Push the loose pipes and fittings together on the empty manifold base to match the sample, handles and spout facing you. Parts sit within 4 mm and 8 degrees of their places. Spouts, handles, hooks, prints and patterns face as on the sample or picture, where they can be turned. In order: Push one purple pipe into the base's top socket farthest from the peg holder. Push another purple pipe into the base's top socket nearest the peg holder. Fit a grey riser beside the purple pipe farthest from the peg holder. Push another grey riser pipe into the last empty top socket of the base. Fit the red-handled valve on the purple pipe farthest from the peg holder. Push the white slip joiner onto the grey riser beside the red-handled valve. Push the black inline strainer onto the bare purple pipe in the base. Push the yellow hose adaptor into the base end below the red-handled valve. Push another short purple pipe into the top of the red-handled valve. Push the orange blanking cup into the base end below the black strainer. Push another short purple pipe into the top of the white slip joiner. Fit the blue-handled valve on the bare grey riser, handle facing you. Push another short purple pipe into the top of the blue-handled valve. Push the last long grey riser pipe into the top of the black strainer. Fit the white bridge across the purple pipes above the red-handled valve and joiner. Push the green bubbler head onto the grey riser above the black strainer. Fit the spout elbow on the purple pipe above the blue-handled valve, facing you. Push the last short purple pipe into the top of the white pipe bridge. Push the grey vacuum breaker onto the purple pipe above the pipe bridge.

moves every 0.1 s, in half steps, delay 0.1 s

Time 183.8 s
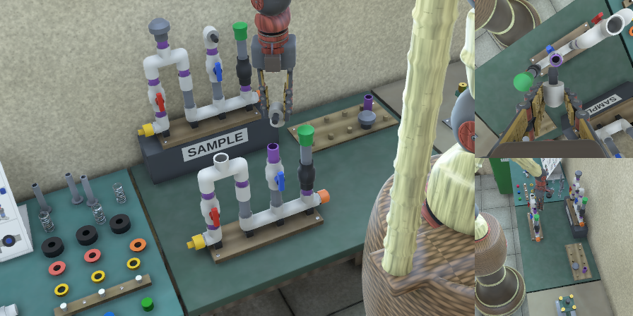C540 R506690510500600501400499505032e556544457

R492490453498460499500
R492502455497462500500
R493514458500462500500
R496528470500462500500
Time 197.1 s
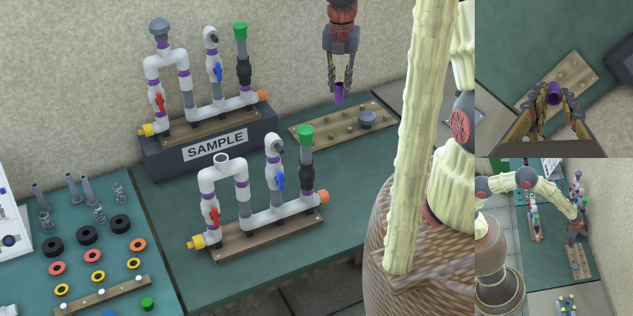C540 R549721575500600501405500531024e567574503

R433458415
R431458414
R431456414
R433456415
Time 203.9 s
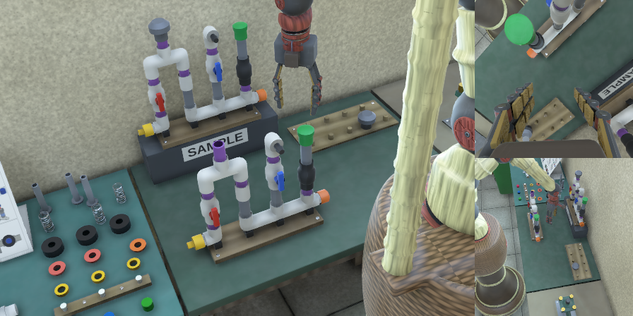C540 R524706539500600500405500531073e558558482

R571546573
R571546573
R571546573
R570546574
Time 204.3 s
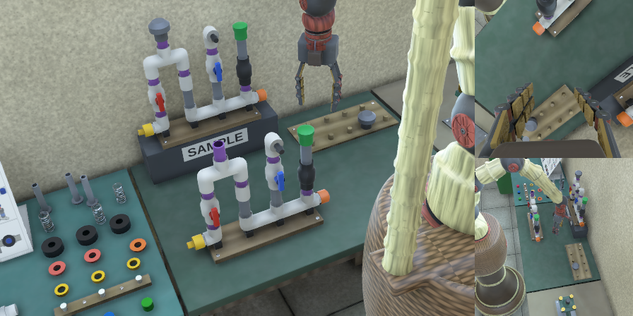C540 R538716554500600500405500531073e563567494

R570546574503502500500
R570546574
R571546573
R570546571
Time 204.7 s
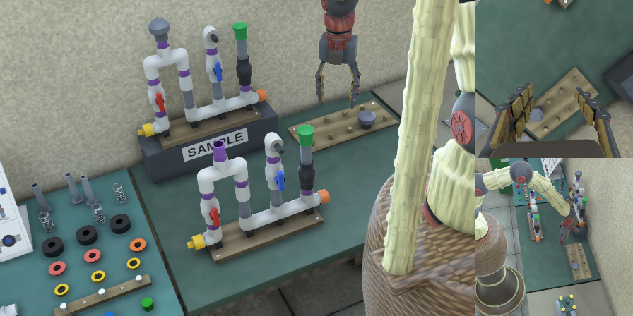C540 R551724567500600500405500531073e568574502

R566548569
R563548567
R556552562
R553554557
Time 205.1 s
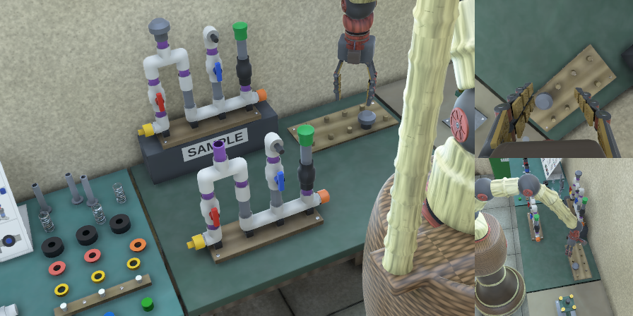C540 R566735583500600500405500531073e577589515

R547560548
R540560541
R525556527
R514548515
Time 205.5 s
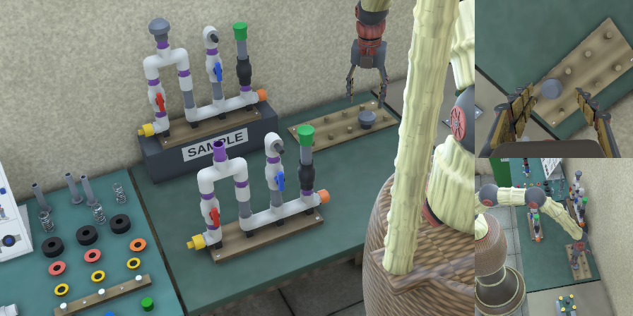C540 R576747593500600500405500531073e582602522

R505530503
hold
R498498499
hold
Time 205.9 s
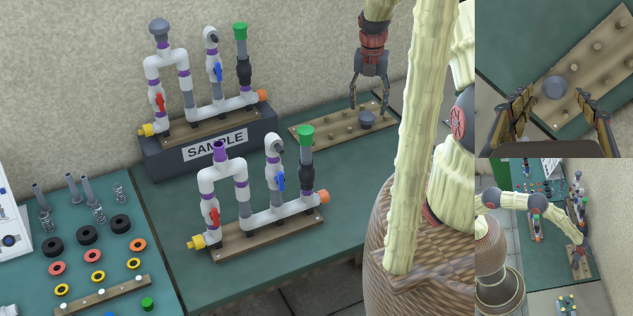C540 R577752594500600501405500532073e582605523

R498502499
R498512499
R500522497
R501534496
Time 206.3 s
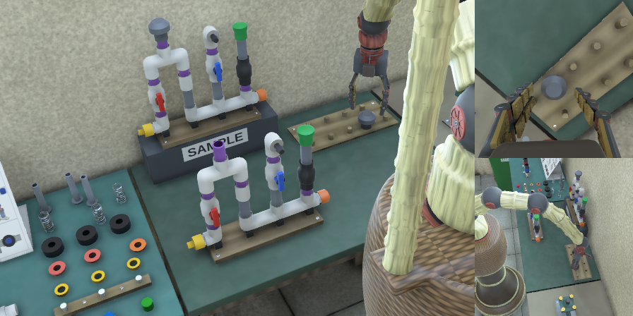C540 R577753594500600501405500532073e582606523

R500540497500500500487
R500538497
R498530499
R500516497
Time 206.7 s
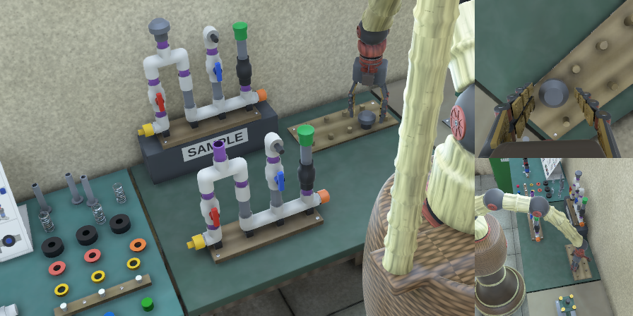C540 R577761594500600500405500532073e582613525

hold
hold
R501496498500500500460
R501498498500500500460
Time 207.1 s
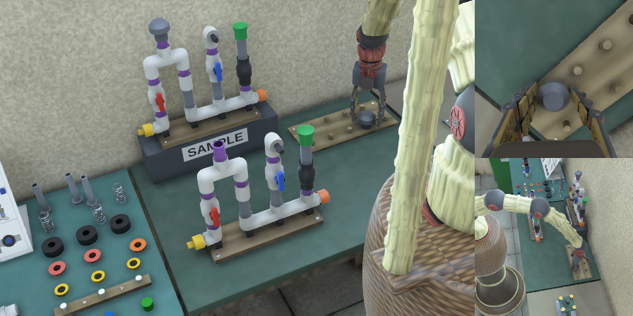C540 R577763594500600501405500532060e582614526

R501498498500500500460
R500498497502500501490
R500498497502500501490e499498512
R500500497500500500490
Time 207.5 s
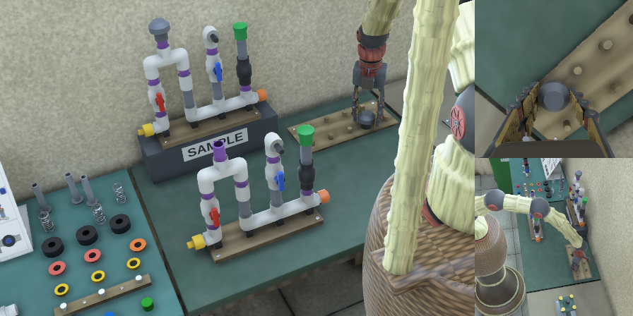C540 R577763594500600501405500532052e582613526

R498496499
R498482499
R500462497
R494436491
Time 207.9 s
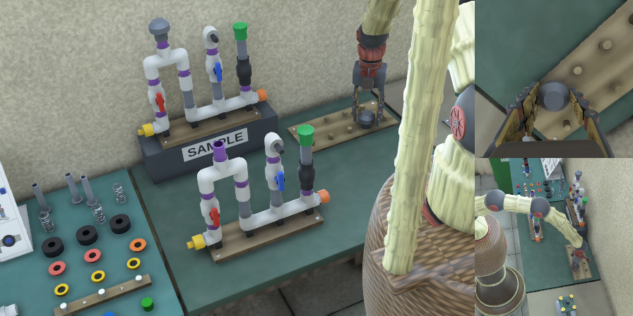C540 R577762594501600501405500532051e582612526

R486420482
R469412468
R455414449
R443422435
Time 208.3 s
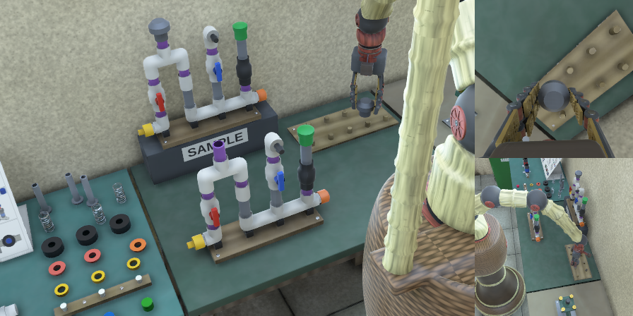C540 R572745590500600501405500532051e579594519

R435428429
R431438424
R431442424
R431446421
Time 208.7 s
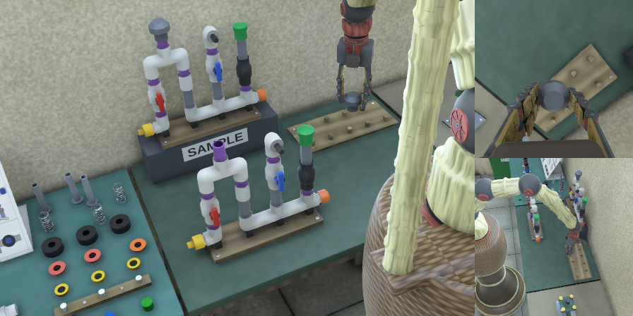C540 R559731576501600502405500532051e571579508

R431446421
R429446420
R429446420
R429448420
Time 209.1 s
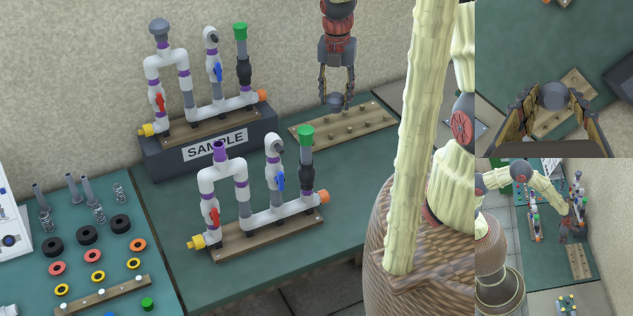C540 R544720560501600502405500532051e564568496

R430448423
R430448423499498502500
R430446423
R431446421
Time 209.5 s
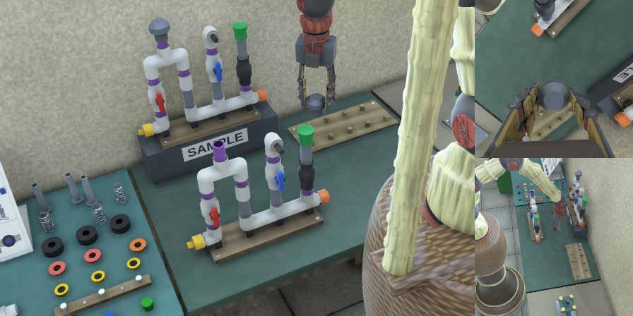C540 R530710545500600502405500531051e558559483

R431446421
R430446423
R431446421
R431446421
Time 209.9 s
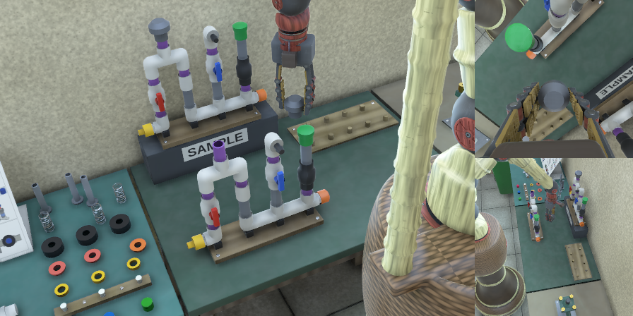C540 R515699530500600502405500531051e555551470

R431446421
R430446423
R430446423
R430448423
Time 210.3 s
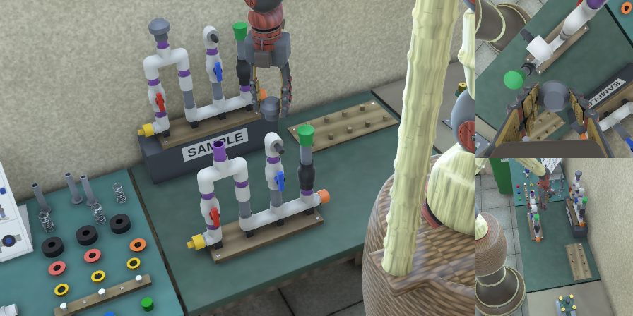C540 R500689514500600502405500531051e553546458

R431448424497498500500
R433452425
R433460425
R434474427
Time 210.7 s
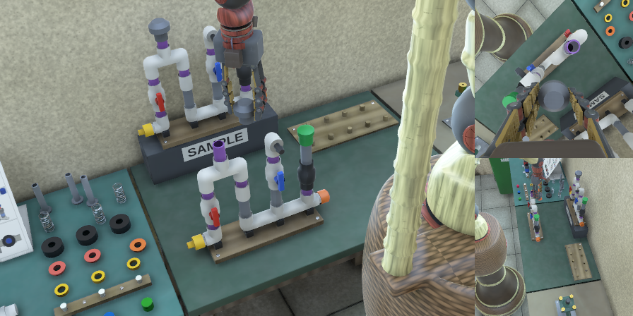C540 R486679499501600501405500530051e550543450

R440486433
R454510450
R473528469
R490526486
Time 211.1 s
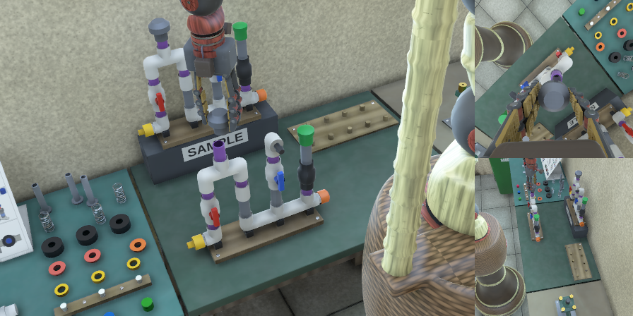C540 R475677488501600501405500530051e547544447

R498508496500500503500
hold
hold
hold
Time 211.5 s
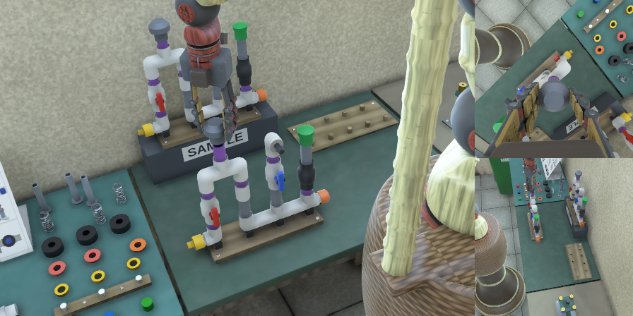C540 R474681486500600501405499530051e545545447

hold
R506498499
Re492496504
hold
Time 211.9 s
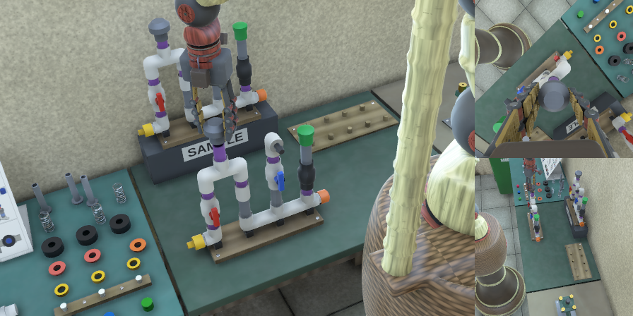C540 R474681486500600501405500530051e545545447

hold
hold
R503498500
R503502500
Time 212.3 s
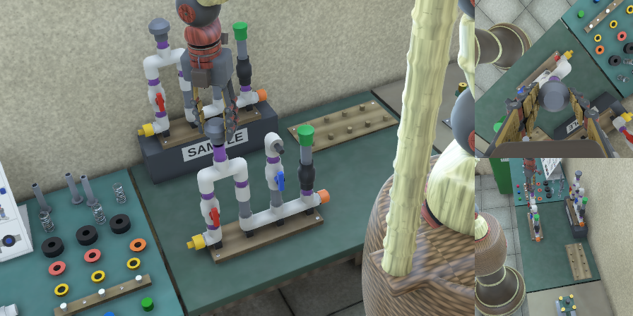C540 R474681486500600501405500530051e544544447

R501510498
R501518498
R501520498
R504522498
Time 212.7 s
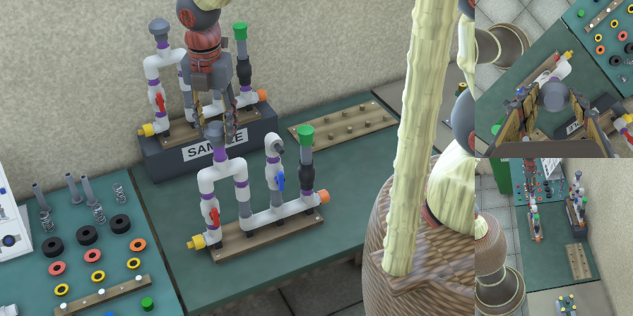C540 R473684487500600501405500530051e543545448

R507526497
R507534497
R507540497
R507536497
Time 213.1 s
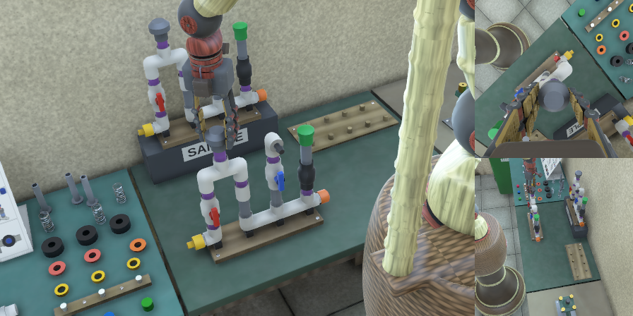C540 R474688487500600501405499530051e541547449

R507526497
R508520496
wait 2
R507508497
R507500497498500499518
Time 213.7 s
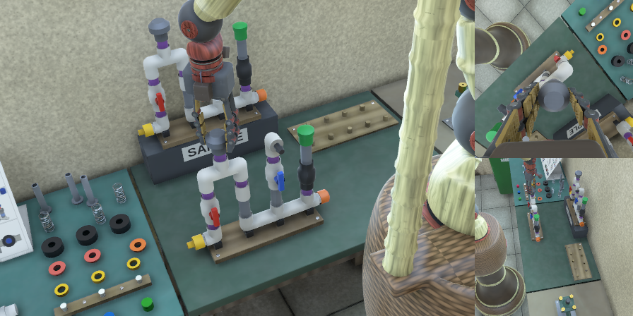C540 R474689487500600501405499530051e540548449

R504498498
hold
hold
hold
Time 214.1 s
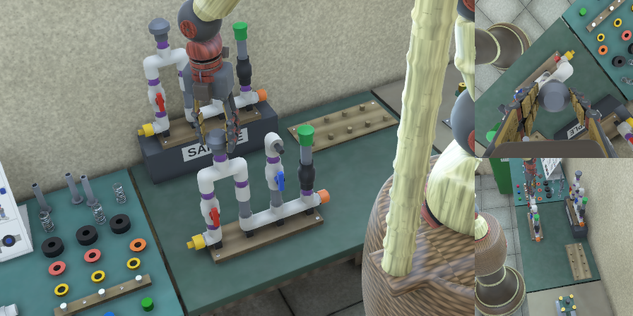C540 R474689487500600500405500530061e540548449

hold
R504494498
R503482500
R503464500
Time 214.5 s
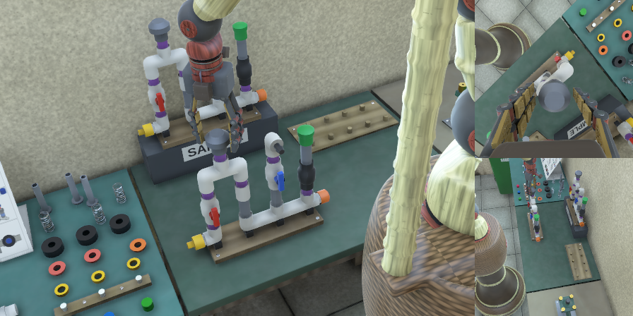C540 R474688486500600500405500530069e541547449

R503448500
R503438492
R499436470
R493444444
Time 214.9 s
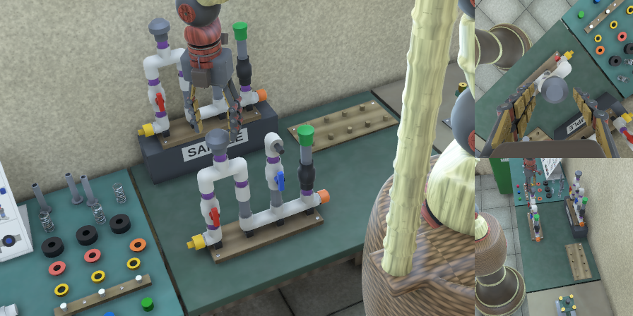C540 R474679486500600500405500530069e545544447

R487474418
R485504401
R484528395
R485536396
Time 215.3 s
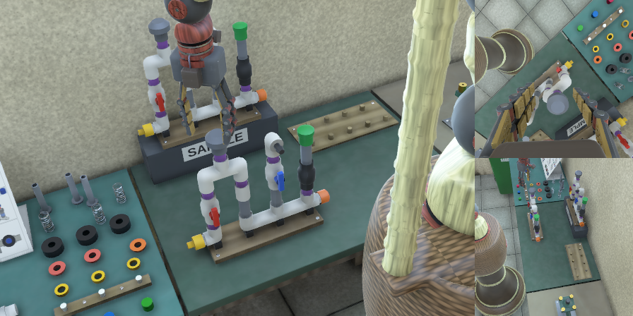C540 R470674469500600501405500530069e547541437

R487540398
R486540399
R486540402
R486540406
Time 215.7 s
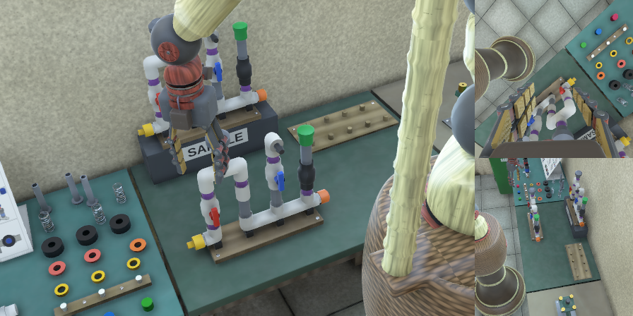C540 R466682448500600501405500530069e542543431

R490534421
R493526444
R499512470
hold
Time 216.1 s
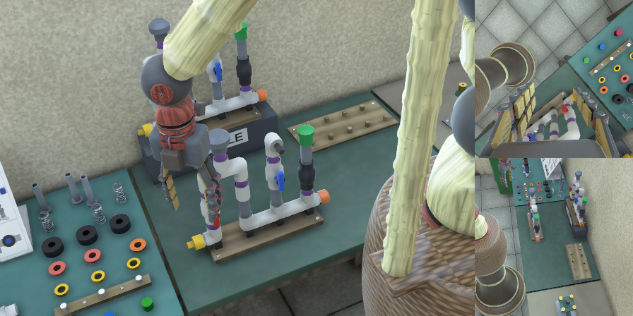C540 R464688435501600501405500530069e538546427

hold
hold
hold
hold
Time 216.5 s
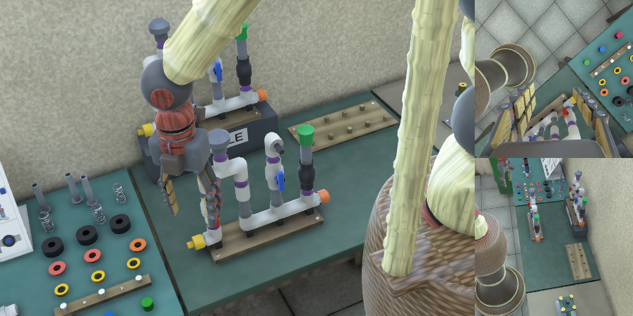C540 R464688433500600500405500530069e538546427

hold
hold
hold
hold
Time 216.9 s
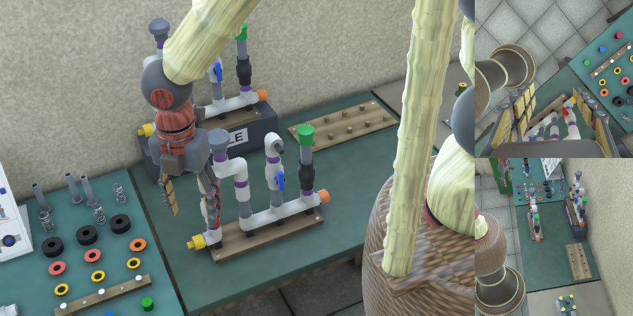C540 R463688433500600500405500530069e538546427

hold
hold
hold
hold
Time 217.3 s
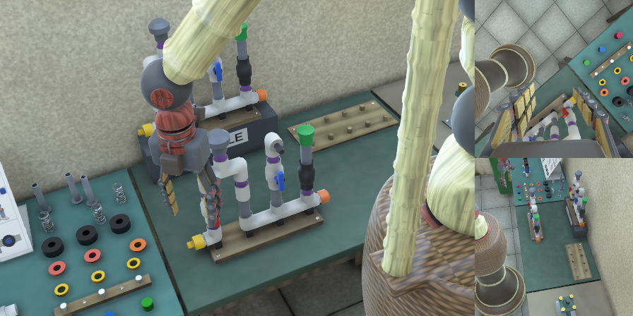C540 R463688433500600500405500530069e538546427

done
